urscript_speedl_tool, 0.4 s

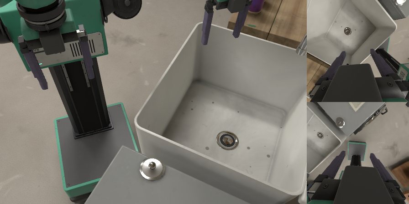R -169 417 382, 0 100 0, -95 0 -31, 80. L 177 482 589, 0 100 0, -95 0 -31, 80. Camera 1562, 0 79 61, 100 0 0

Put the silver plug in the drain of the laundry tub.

speedl(in_tool([0.000, 0.000, 0.000, 0.00, 0.00, 0.00]), a=5) # right
rq_move(0) # right
speedl(in_tool([0.010, 0.016, 0.008, 0.02, 0.00, 0.02]), a=5) # left
rq_move(19) # left
